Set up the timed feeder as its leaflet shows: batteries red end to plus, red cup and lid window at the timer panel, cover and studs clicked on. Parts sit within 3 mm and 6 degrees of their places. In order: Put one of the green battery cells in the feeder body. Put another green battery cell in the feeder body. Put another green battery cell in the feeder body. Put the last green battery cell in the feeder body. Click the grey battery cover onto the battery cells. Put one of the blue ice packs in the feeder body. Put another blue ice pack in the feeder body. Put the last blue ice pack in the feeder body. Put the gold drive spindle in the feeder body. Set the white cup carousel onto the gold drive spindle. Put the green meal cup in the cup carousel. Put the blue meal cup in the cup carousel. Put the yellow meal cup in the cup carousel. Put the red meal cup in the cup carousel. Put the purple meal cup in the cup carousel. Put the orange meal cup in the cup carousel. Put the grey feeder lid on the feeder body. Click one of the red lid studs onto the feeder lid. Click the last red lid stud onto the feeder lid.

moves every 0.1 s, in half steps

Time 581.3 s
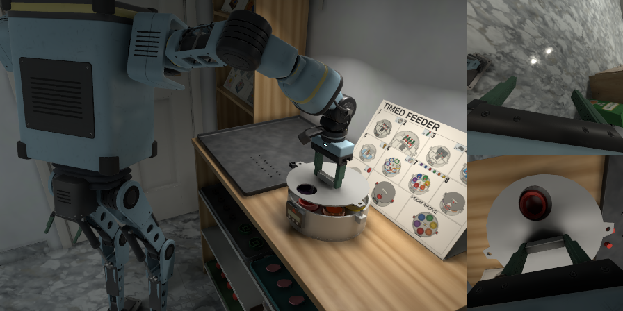C529 R563639461499600502450498587069e505539436 L315755536463576447409459505110e323637567

R501504496
hold
hold
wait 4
R503502499501500503500
R503504499
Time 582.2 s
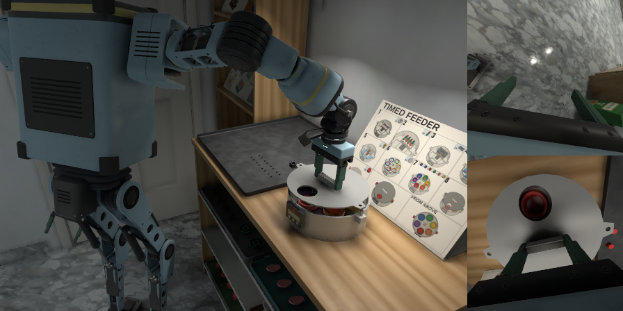C529 R564640460498600502450498587069e506539436 L315755536463576447409459505110e323637567

R500506500
R500508500
R500512500
R501514498
R500518500
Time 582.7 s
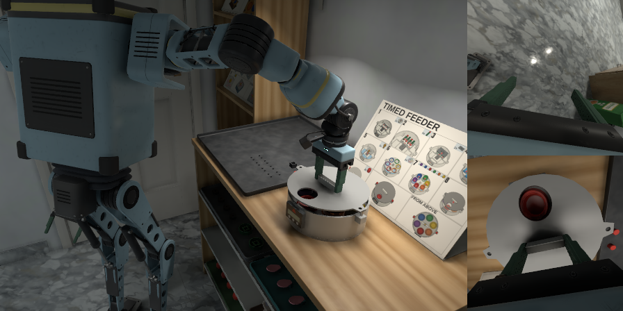C529 R564642460498600502450497587069e506541437 L314755536463576447409459505110e323637567

R501524498
hold
hold
R500516500
R500510500
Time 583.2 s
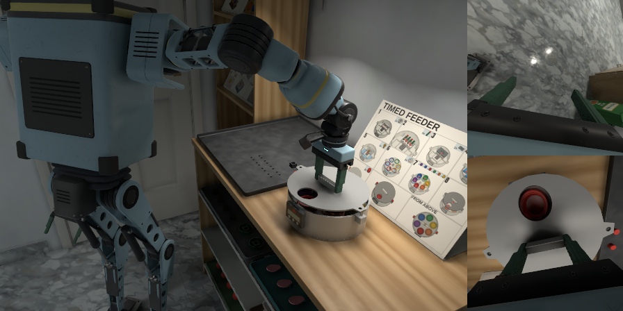C529 R564642460498600502450497587069e507541437 L314755536463576447409459505110e323637567

R500500500
R500492500
R500484500
R500480500
R498482499
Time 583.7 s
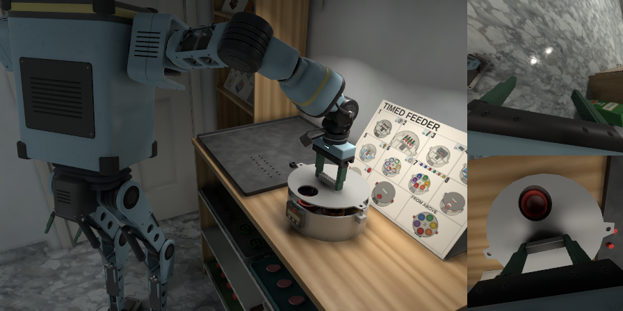C529 R564640460498600502450497587069e506539436 L315755536463576447409459505110e323637567

R501486498
R508490490
R518496481
R524500471
R529500464
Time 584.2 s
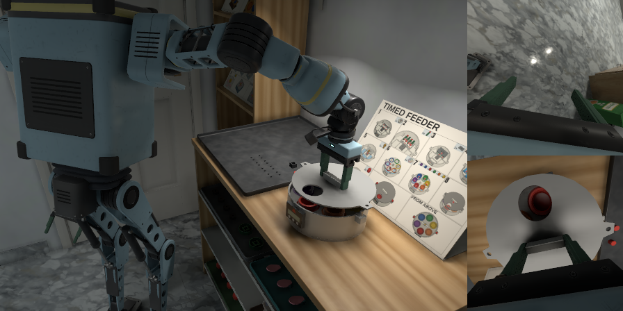C529 R567638456498600502450497587069e506540436 L315755536463576447409459505110e323637567

R528500468
R524500473
R517500483
R511498489
R505498493
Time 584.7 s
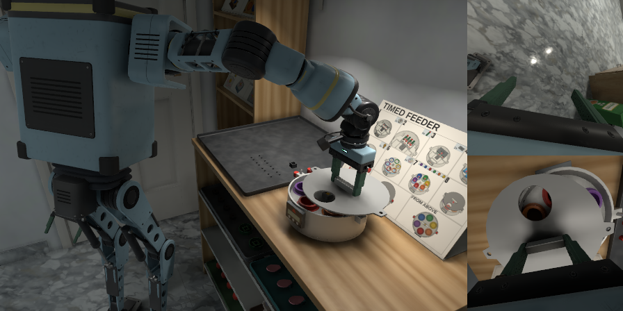C529 R573638450498600502450497587069e508544437 L315755536463576447409459505110e323637567

hold
hold
R500500500
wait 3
R502500494
R504500489499498497500
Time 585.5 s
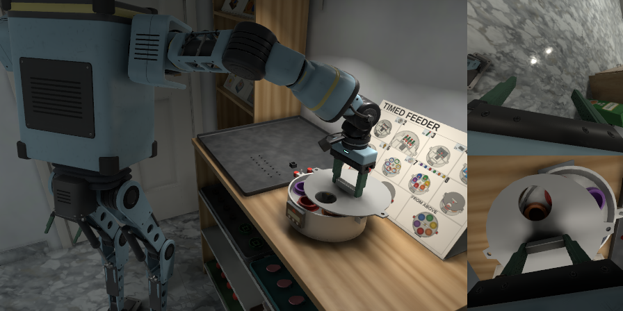C529 R574638449498600502450498587069e508544437 L315755536463576447409459505110e323637567

R504500491
hold
hold
hold
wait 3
R492500510
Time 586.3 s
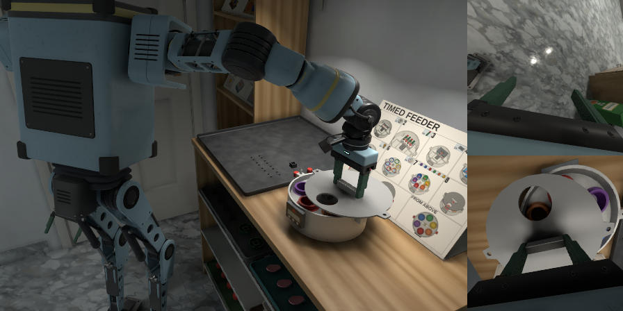C529 R574638448499600501449498586069e508544437 L315755536463576447409459505110e323637567

R483502521
R472504532
R468504539
R471504536
R476506527
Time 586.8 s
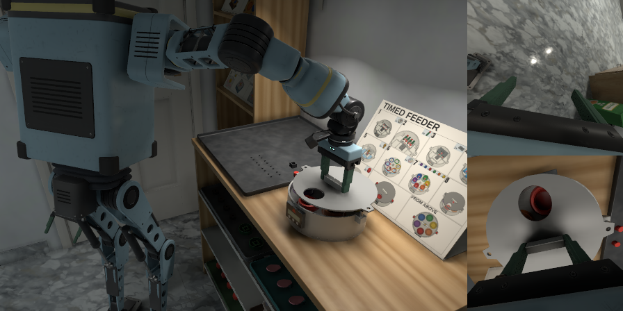C529 R566640457499600501450498586069e506540437 L315755536463576447409459505110e323637567

R484506518
R491506512
R496504505
hold
hold
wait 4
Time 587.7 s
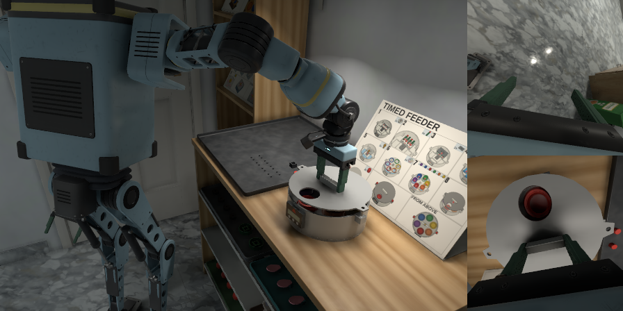C529 R565641459499600502450498586069e506540437 L315755536463576447409459505110e323637567

R499504502
R499510504
R499514502
R500516500
R500516500
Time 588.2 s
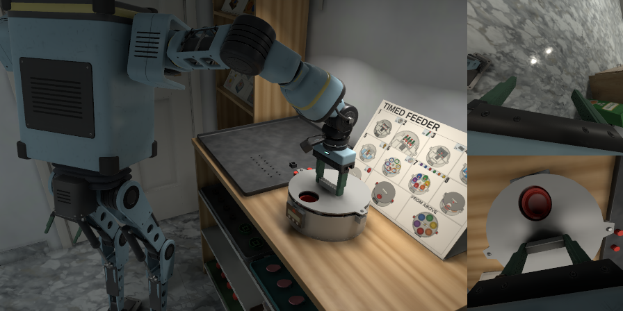C529 R564644459499600502449498586069e507541437 L315755536463576447409459505110e323637567

R500512500
R500506500
hold
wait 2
R500500500500500500510
R500500500500500500508
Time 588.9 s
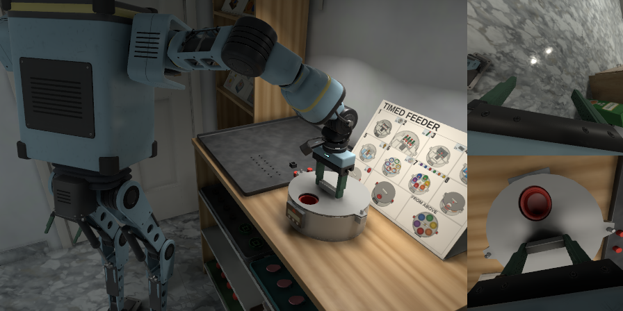C529 R565646459499600502449498586072e508542438 L315755536463576447409459505110e323637567

hold
hold
R498490499
R498472499
R496454516500502500494
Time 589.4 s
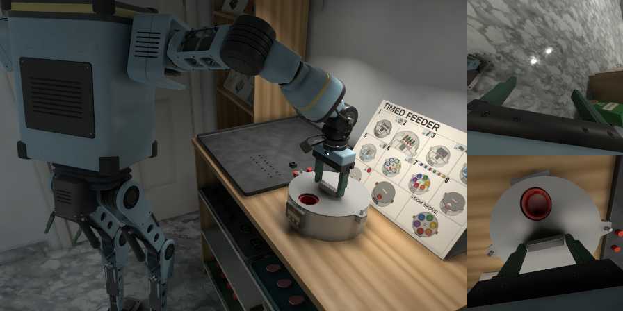C529 R564643459499600502449498586077e507540437 L315755536463576447409459505110e323637567

R490444541500504500500e486472497
R482452568498504499490e494474504
R477476590498504499500
R476496600500506500490
R474506604500506500500
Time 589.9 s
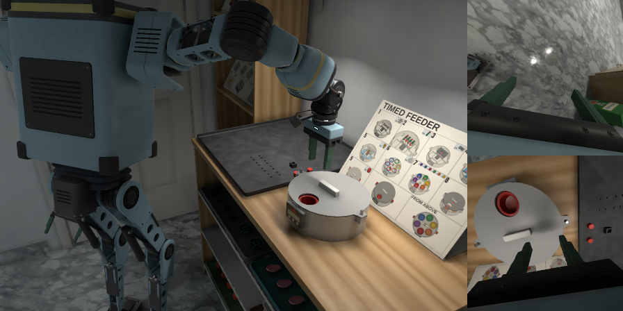C529 R559634478500600501453499588051e508534440 L315755536463576447409459505110e323637567

R472512603500506500490
R473516601500506500500
R474520597500506500492e540526535
R475526596500506500500e543534538
R481542574e540536540
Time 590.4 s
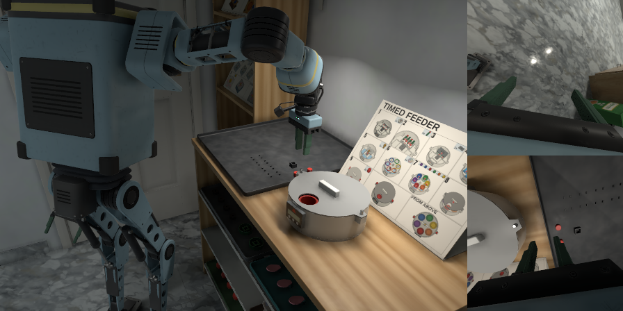C529 R551638505500600500458500591033e518539450 L315755536463576447409459505110e323637567

R490560541
R495566517
R499558504501500498500
R498546499501500498497
R501530498
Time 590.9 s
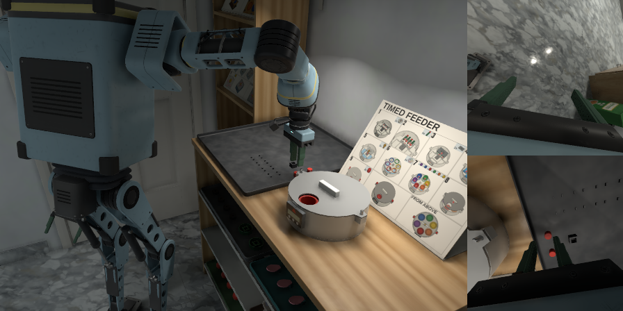C529 R550653511500600500459500591030e525546458 L315755536463576447409459505110e323637567

R502516501
hold
R500502500
hold
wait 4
R499510504
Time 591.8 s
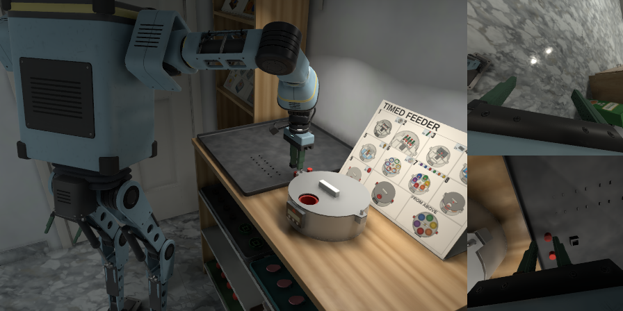C529 R550655511500600500459500591030e526547459 L315755536463576447409459505110e323637567

R497522507
R497530507
R500530504
R501524503
R500514500
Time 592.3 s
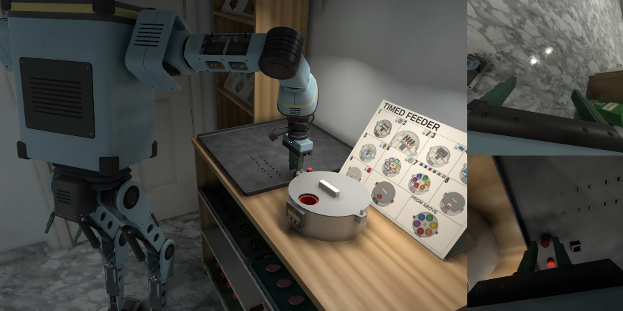C529 R550662513500600500459500591030e528551463 L315755536463576447409459505110e323637567

R498506499
R500502500
hold
R500500500498500499479
hold
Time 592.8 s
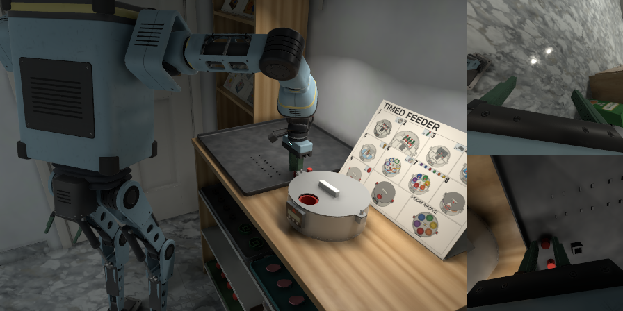C529 R549663512500600499459501591021e529551463 L315755536463576447409459505110e323637567

hold
hold
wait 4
R500486500
R500466500
R498442499
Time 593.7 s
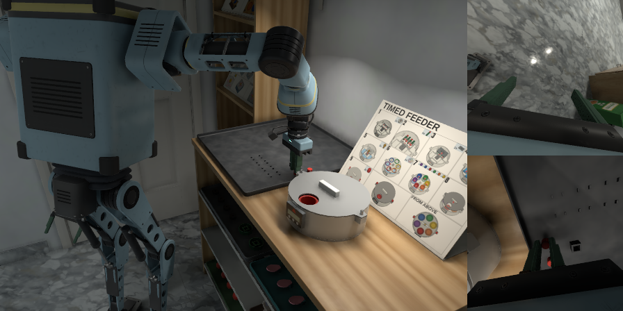C529 R549660512500600499459501591016e528550462 L315755536463576447409459505110e323637567

R500426494
R498414482501498503500e465460452
R498416467501496503500e459460447
R497432447500494500500
R499452433500492500500
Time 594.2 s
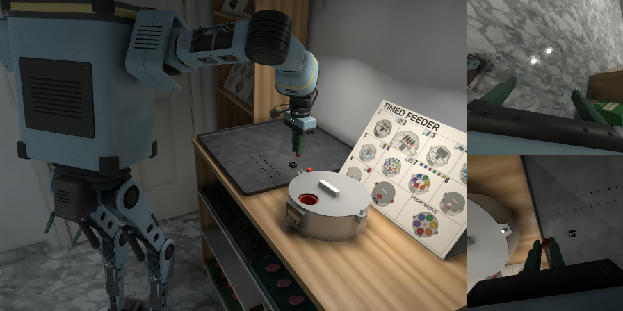C529 R549639505501600500456500590016e518539450 L315755536463576447409459505110e323637567

R500474429499492502500
R500492434499492502500
R501500442500494500500
R499502454500496500500
R499504470
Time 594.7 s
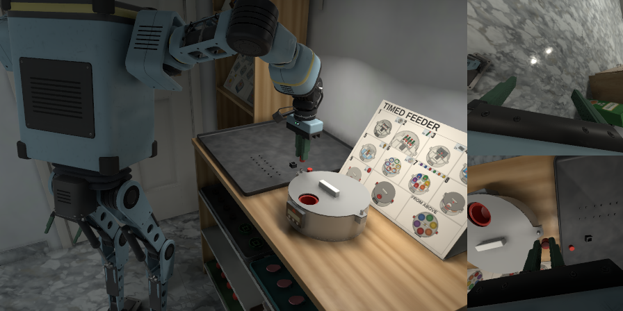C529 R549636488500600500451500587016e509532442 L315755536463576447409459505110e323637567

R499502480498498499500
hold
R500500496
hold
hold
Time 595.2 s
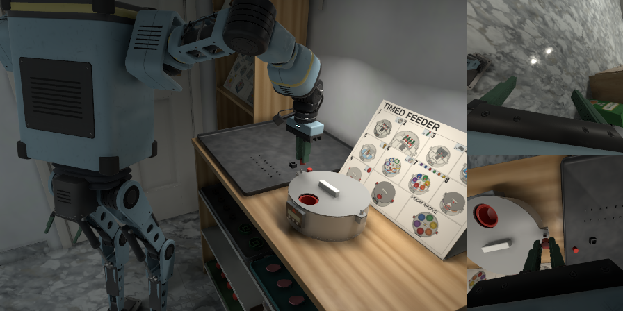C529 R549636486500600499450501587016e508532442 L315755536463576447409459505110e323637567

hold
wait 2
R498510499499500504500
R497518497497500507500
R497518497497500507500
R499512497
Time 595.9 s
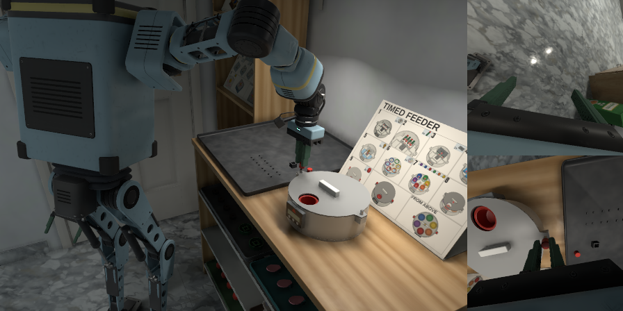C529 R549639485496600498450500586016e510533443 L315755536463576447409459505110e323637567

R498506499
R498502499499500502500
Re499508497
hold
hold
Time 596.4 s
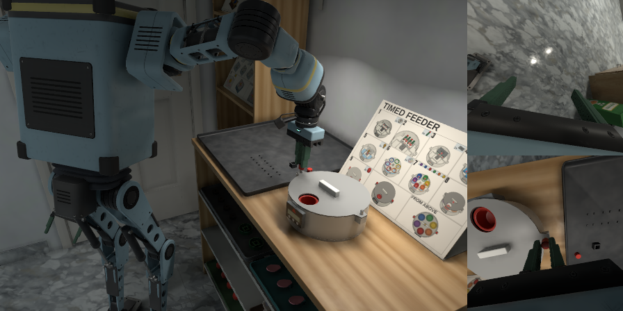C529 R548640485495600497450500586016e511535443 L315755536463576447409459505110e323637567

hold
hold
hold
R502506501503500497500
R503512503509498495500
R502514501
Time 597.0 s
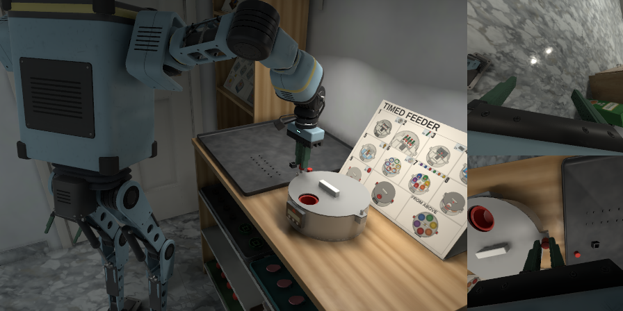C529 R549640485497600500449498586016e510535442 L315755536463576447409459505110e323637567

R498520499
R496524499
R498526499
R498530499
R498534499
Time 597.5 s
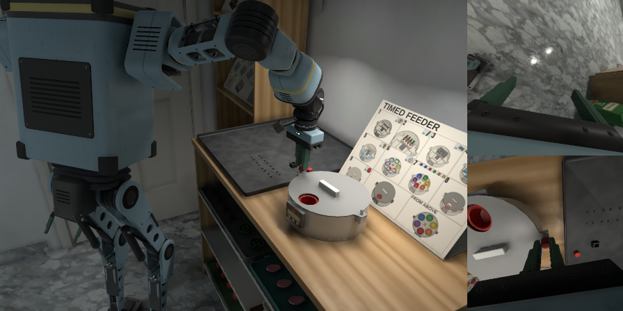C529 R549642485499600501449498586016e510535442 L314755536463576447409459505110e323637567

R498540499
R498544499
hold
R498544499
hold
